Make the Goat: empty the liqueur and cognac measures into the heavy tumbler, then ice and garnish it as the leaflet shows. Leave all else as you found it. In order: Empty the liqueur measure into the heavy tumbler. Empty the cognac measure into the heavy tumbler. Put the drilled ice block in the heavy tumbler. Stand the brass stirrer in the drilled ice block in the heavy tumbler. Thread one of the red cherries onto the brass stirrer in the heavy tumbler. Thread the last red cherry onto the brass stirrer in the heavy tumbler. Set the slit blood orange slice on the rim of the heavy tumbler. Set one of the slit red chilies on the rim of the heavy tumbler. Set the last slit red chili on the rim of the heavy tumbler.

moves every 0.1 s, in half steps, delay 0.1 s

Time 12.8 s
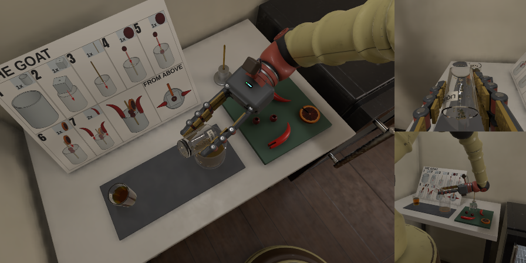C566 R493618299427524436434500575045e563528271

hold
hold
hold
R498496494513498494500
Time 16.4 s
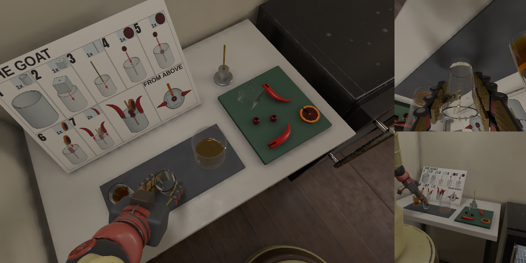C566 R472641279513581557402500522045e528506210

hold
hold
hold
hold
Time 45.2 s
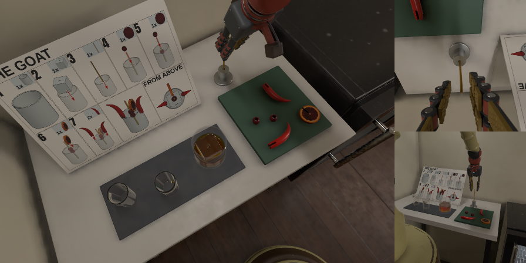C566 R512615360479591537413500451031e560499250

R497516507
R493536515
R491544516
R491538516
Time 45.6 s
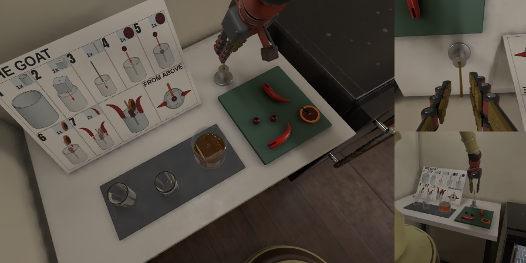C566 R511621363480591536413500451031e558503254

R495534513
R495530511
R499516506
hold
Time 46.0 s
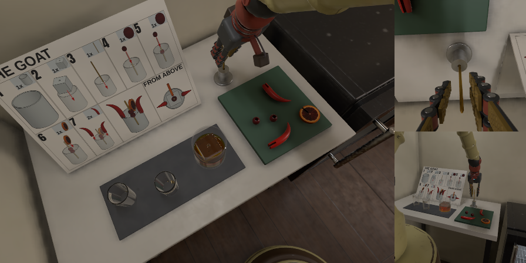C566 R509628365479591537413500451031e557507257

R503496498
R503496498501500502470
hold
R502496499500500500500
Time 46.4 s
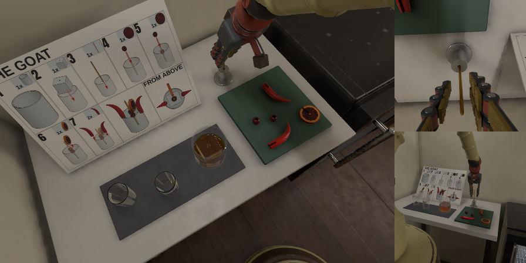C566 R509628365479591537413500451031e557508257

hold
hold
hold
hold
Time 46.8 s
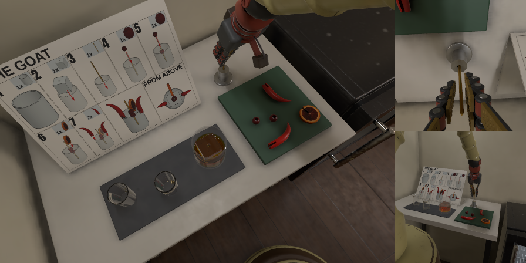C566 R509628365479591537413500451007e557508258

hold
hold
hold
hold
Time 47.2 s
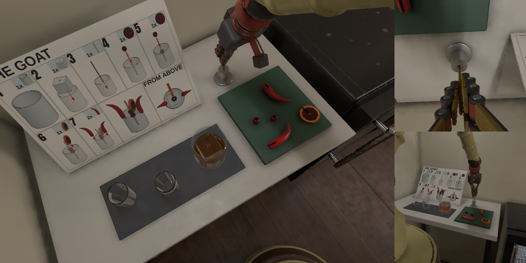C566 R509628365479591537413500451004e557508258

hold
hold
hold
R502494496
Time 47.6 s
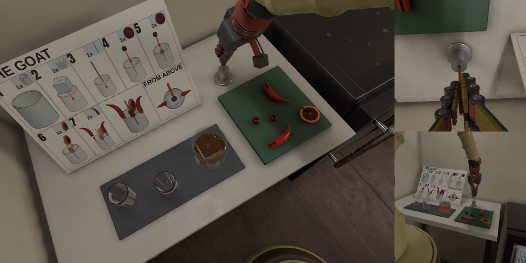C566 R509628365479591537413500451004e557508258

hold
hold
hold
R502464496
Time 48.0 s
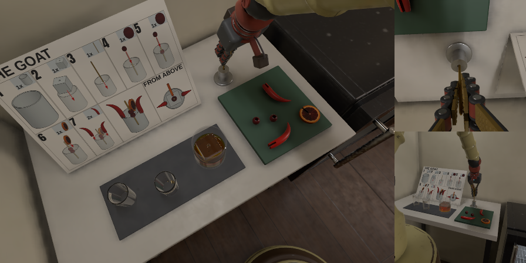C566 R509628365479590537413500451004e557508257

R502432496
R502412499
R503416498
R502422496
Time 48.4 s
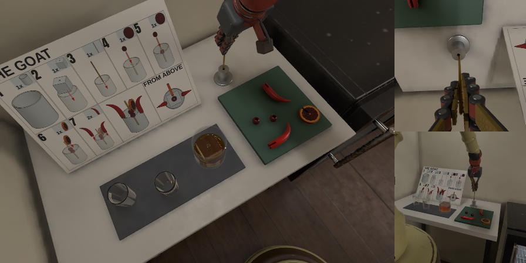C566 R509615365479591537413500451004e558502254

R499426488
R494450453
R486470417
R482484398
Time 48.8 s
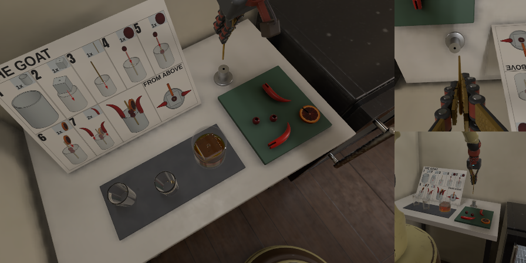C566 R508603356479590537413500451004e560492243

R482486398
R485492398497500499500
R485492401
R484492399
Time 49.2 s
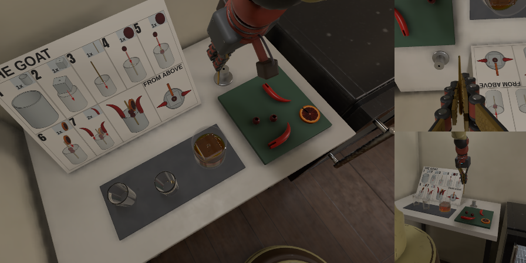C566 R504601334479590537413500451004e561484228

R484490399497500499500
R482490398
R483492402
R486504413497500499500
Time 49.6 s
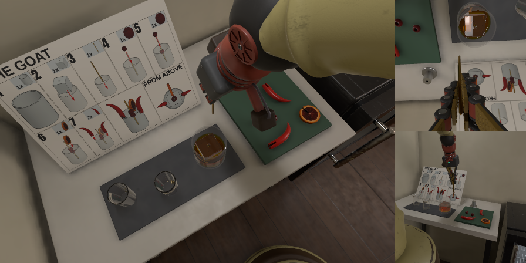C566 R500599315480591537413500451004e563480218

R489522428
R493540459
R500546486
R503532498
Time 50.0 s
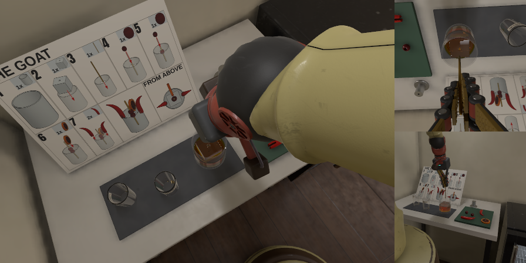C566 R498606303480591536413500451004e564479212

hold
hold
R504494495
hold
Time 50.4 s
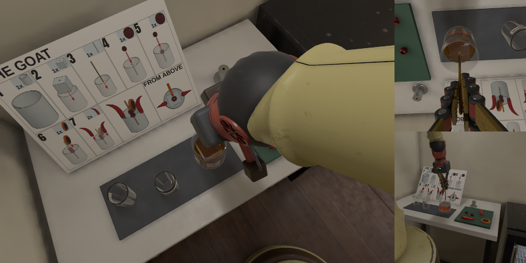C566 R498608302480591536413500451004e563480213

hold
R500498500
R500498500
R502498499
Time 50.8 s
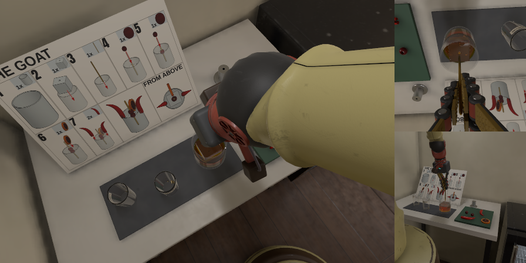C566 R498609303480591536413500451004e562480213

hold
hold
hold
R503502498
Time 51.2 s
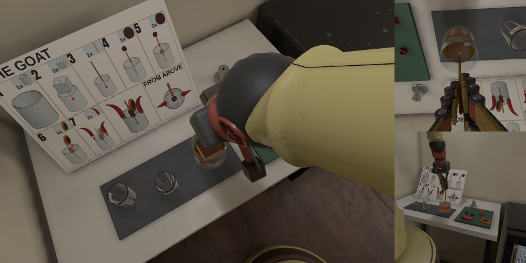C566 R498609303480591536413500451004e562480213

R503510498
R503520498
R502530499
R502546499
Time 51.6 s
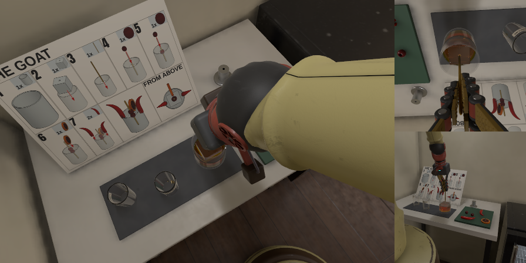C566 R498614303480591536413500451004e561482215

R503558498
R503548498
R503528498
R502508496
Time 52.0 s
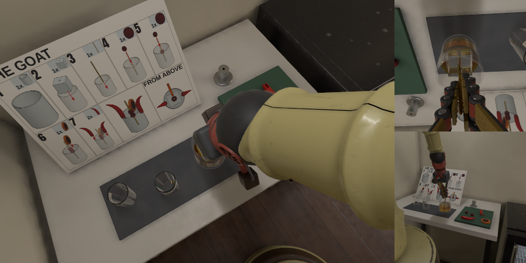C566 R498624303480591536413500451004e558486219

hold
hold
hold
hold
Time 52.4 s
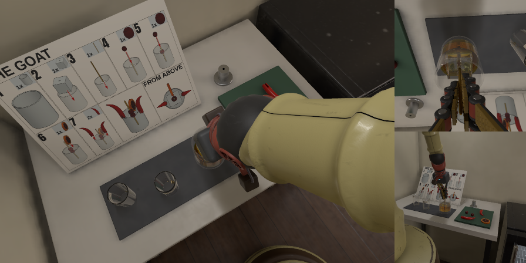C566 R498625303480591536413500451004e557487220

hold
hold
hold
hold
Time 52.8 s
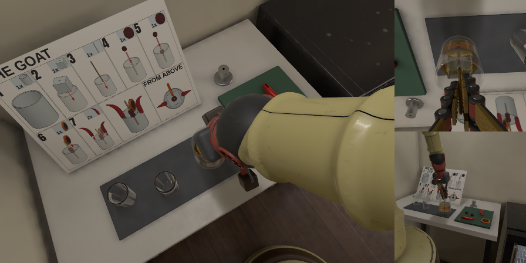C566 R498625303480591536413500451004e557487220

hold
hold
R503496498500500500524
hold
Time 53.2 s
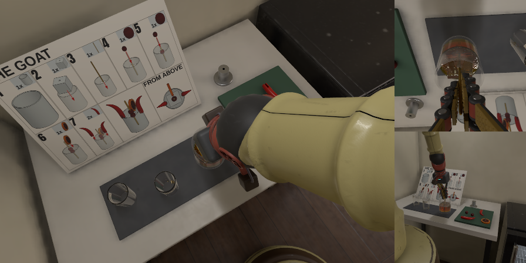C566 R498625303480591536413500451004e557487220

hold
hold
R502496499
hold
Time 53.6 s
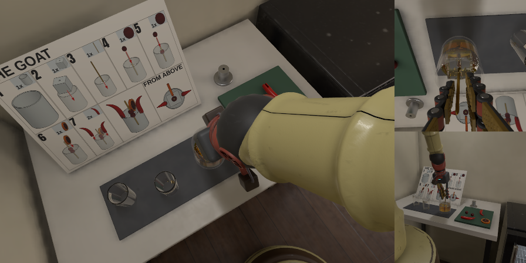C566 R498625303480591536413500451027e557487220

hold
hold
hold
hold
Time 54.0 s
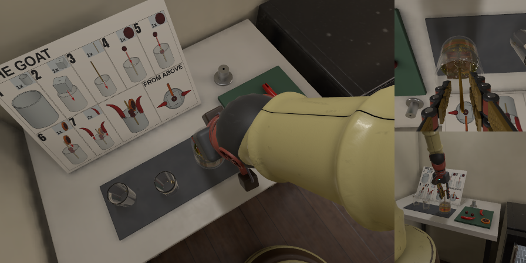C566 R498625303480591536413500451030e557487220

hold
hold
hold
hold
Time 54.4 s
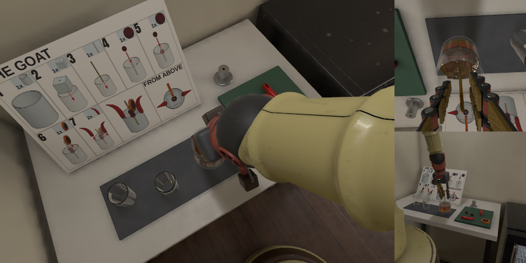C566 R498625303480591536413500451030e557487220

hold
hold
hold
hold
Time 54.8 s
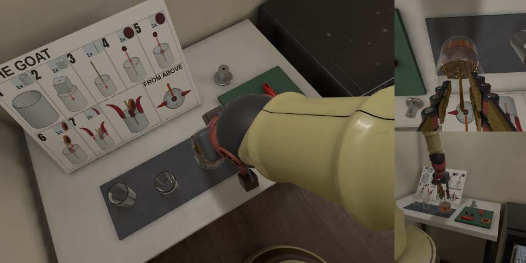C566 R498625303480591536413500451030e557487220

hold
hold
R503454501
R504414499500498500506
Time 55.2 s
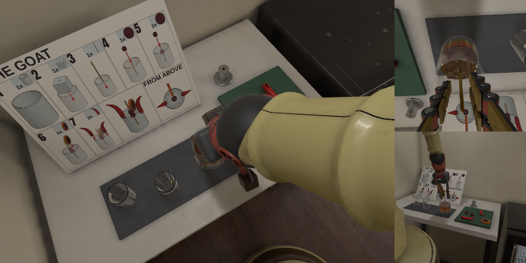C566 R498622303480591536413500451030e558485219

R509396503499498498500
R523410508495498496500
R548442527488496494500
R571478543483494490500
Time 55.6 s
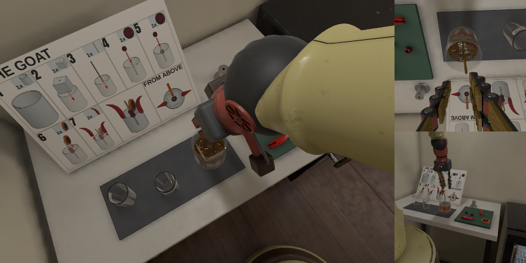C566 R501605304481592534414500450034e563479213

R579518547482492488500
R574542546481490487500
R563562539481490487500
R554570536484492487500
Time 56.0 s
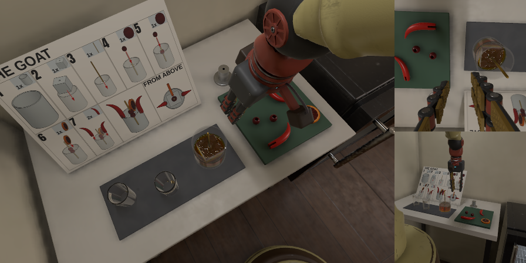C566 R517612316488598517418500443036e564483227

R549578529484492487500
R547578528484492487500
R545580530485492489500
R539574529486492490500
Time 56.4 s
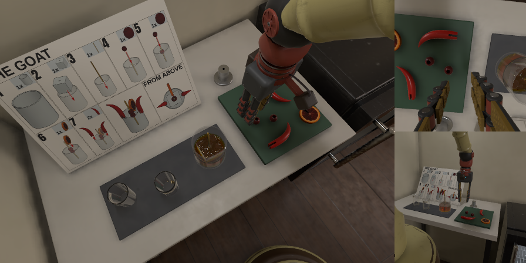C566 R527630323497600504422500438036e561494245

R526546516491496494500
R511512505498498497500
hold
hold
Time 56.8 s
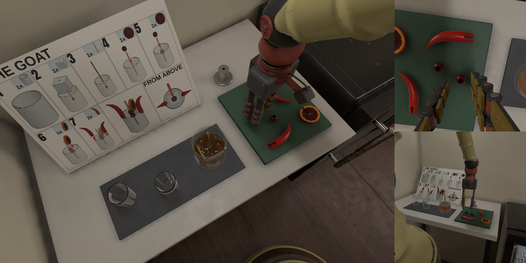C566 R530636325500600499423499436036e560499250

hold
hold
R501500502
hold
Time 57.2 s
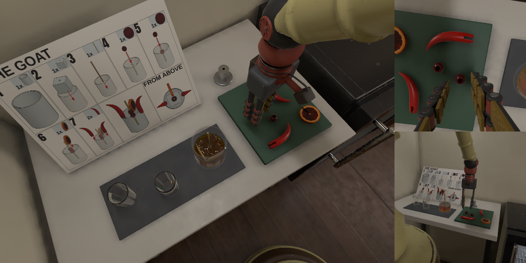C566 R530636325500600500423500436036e560499250

hold
hold
R502516499
R502538499
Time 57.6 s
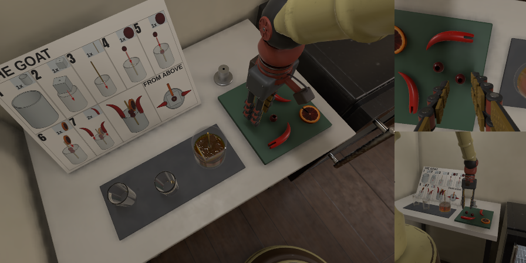C566 R530637325500600500423500436036e560500251

R503548498
R502538499
R503520498
hold
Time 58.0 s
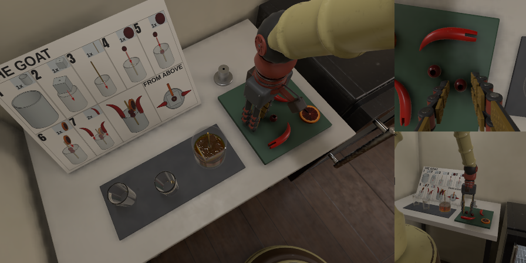C566 R530646326500600499423500436036e558505254

R503496498
R502496499500500500480
R502498499
Re501516494
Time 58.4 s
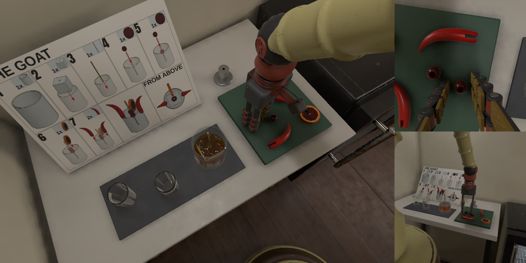C566 R530646325500600500423500436036e558505255

hold
hold
hold
hold
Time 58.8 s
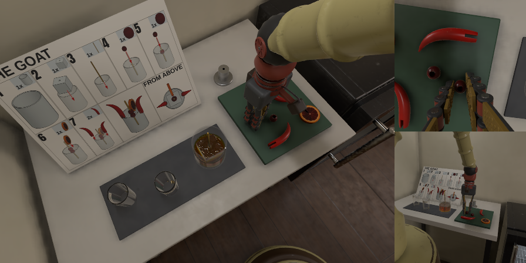C566 R530646325500600500423500436019e558505254

hold
R498460497500502500500
R492422491
R476400483503506501500
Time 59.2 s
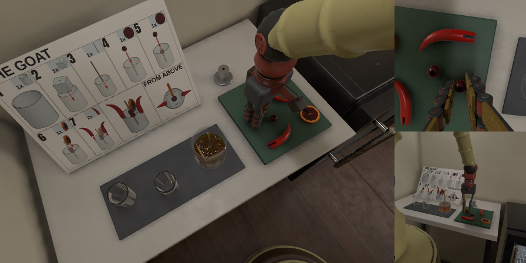C566 R529641325500600500422500437019e559504253

R463406472500510500500
R451410468500510500500
R446416467500510500500
R441422461498510501500
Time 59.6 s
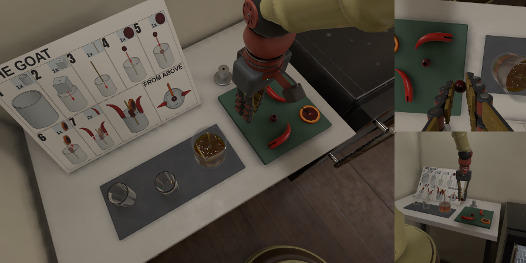C566 R519620318500600501418501443019e558491240

R437426459498510501500
R431438453497510499500
R427452451497510499500
R431474458498508501500
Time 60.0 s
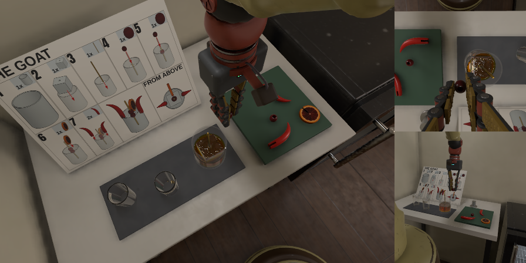C566 R504607308501600500414501449019e554486232

R446490464
R472498478498502501500
R493496493
Re498512501
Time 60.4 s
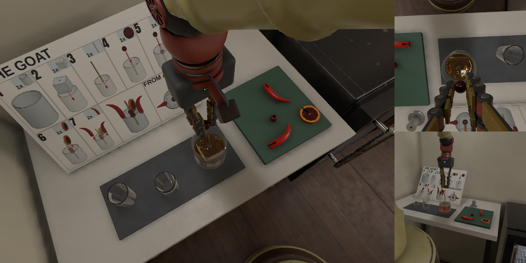C566 R496606304501600500413501451019e551486230

hold
hold
hold
hold
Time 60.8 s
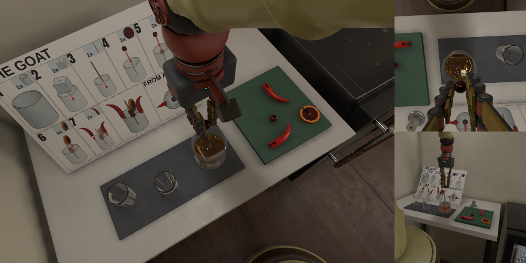C566 R496606304500600500413500451019e551487230

R502496496
hold
hold
hold
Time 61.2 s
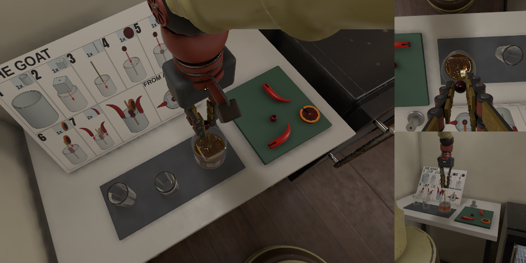C566 R496606303500600500413500451019e551486230

R508502490
R510508483
R510516486
R505528494
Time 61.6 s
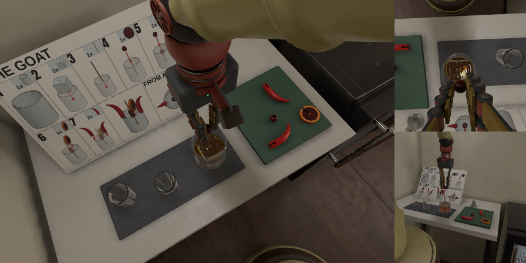C566 R498609301500600500413500451019e552486229

R503550501
R502568503
R503576505
R502570503
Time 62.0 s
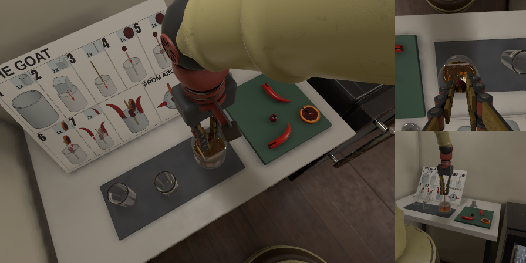C566 R497622302500600499413500451019e548492234

R503552501
R503530501
R503510498
hold
